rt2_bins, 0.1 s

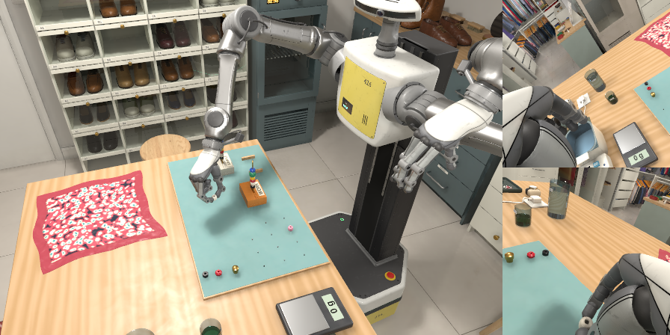R 694 111 82, -13 31 -94, 91 41 1, 3, tips 17 36 122, 19 64 124, 7 47 74, -10 44 65. L 398 545 416, 0 0 -100, -100 0 0, 104, tips 9 10 133, 25 -112 135, 6 -113 135, -11 -113 131. Base. Camera 933 949 888, -31 -72 -62, -92 40 -1

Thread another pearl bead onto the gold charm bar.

0 116 120 138 128 128 128 255 128 128 128 128 128 128 128 129 127 128 128 128 128 128 128 128 128 128 0 128 128 128 128 128 128 128 128 128 128 128 128 128 128 128
